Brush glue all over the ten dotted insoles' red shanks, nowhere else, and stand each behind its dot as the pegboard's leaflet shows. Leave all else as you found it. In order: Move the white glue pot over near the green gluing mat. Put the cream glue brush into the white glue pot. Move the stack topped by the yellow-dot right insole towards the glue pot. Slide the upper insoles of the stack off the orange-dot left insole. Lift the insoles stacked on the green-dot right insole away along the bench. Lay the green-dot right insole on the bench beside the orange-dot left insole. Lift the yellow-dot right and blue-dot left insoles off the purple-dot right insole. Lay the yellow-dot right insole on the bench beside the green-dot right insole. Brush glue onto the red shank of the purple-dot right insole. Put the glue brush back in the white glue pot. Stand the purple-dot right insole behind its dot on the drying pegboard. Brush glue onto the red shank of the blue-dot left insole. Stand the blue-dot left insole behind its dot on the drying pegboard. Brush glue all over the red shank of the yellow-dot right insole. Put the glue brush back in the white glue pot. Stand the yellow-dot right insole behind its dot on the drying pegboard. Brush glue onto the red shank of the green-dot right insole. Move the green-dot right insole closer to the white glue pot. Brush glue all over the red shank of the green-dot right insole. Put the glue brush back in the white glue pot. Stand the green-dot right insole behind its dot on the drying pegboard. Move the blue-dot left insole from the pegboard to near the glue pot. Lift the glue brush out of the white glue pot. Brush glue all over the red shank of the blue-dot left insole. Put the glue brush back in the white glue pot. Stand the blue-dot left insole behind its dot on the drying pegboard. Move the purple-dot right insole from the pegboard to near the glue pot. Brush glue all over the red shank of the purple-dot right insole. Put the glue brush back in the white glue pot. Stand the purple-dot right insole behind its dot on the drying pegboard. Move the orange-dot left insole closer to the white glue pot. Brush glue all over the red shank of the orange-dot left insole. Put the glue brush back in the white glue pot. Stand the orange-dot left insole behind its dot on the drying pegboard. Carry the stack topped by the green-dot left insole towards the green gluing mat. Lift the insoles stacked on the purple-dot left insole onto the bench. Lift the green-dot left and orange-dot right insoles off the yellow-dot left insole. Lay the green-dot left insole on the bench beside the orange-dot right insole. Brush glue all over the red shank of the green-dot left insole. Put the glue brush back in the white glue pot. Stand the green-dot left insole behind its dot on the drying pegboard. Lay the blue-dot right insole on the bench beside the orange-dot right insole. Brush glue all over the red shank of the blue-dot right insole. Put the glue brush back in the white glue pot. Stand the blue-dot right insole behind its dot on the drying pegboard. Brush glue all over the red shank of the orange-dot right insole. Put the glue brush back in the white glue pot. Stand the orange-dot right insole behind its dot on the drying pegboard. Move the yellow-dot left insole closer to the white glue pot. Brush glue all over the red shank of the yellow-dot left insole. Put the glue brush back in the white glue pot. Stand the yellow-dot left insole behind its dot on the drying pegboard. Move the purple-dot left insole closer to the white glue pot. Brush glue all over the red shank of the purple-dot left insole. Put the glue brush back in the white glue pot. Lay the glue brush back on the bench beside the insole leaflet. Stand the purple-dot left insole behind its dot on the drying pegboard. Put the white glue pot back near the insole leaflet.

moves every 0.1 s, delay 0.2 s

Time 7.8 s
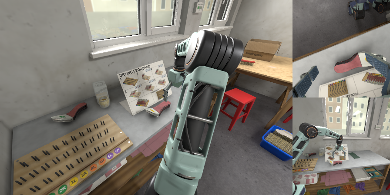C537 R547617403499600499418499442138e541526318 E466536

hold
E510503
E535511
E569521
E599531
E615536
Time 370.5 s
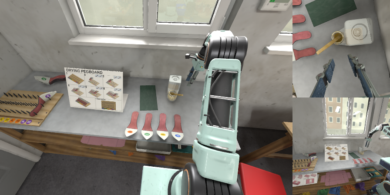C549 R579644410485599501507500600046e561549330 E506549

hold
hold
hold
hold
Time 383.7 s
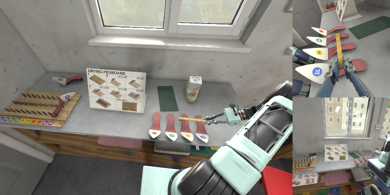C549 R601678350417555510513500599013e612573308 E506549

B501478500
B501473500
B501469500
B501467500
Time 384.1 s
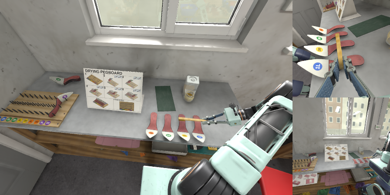C549 R601678350417555510513500599013e612573308 E506549

B501467500
B501467500
B501471500
B501474500
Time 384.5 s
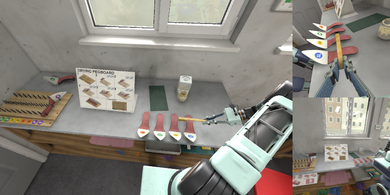C549 R601678350417555510513500599013e612573308 E506549

B501480500
B501486500
B500493500
hold
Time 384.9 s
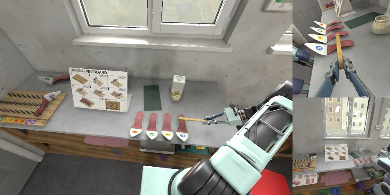C549 R601678350417555510513500599013e612573308 E506549

hold
hold
hold
hold
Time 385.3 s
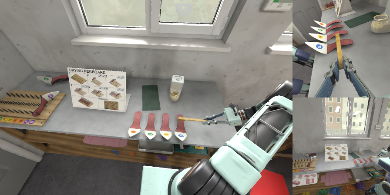C549 R601678350417555510513500599013e612573308 E506549

hold
hold
hold
hold
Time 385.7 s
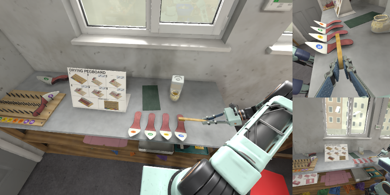C549 R601678350417555510513500599013e612573308 E506549

hold
hold
R501503503
R501507505499500500500
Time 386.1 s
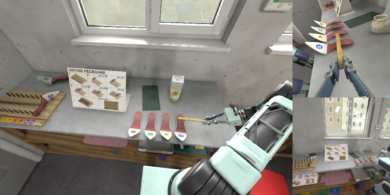C549 R601678350417555510513500599013e612573308 E506549

R501509506
R502508506
R501510503
R500512501499501500500
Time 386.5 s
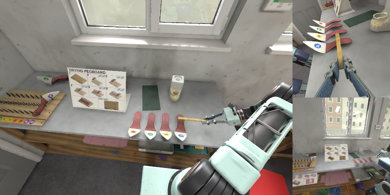C549 R601680352417555510512501599013e612576309 E506549

R501508502496501501500
R501502505492500501500
R502501512490500500500
R502503519489500500500
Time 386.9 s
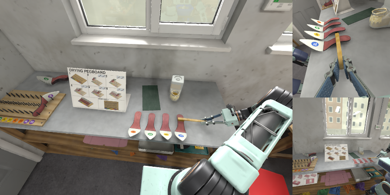C549 R602684353417554509513504599013e613581310 E506549

R502504520491500501500
R502504518495500500500
R502504517
R502504516
